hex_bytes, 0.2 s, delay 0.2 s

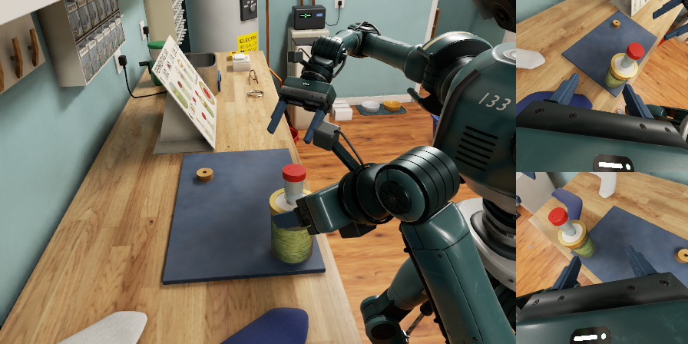R 60 368 743, -44 65 -62, -81 1 58, 80. L 62 347 447, -42 64 64, 84 0 55, 80. Base. Camera 578, -1 53 85, 100 2 0

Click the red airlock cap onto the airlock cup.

done
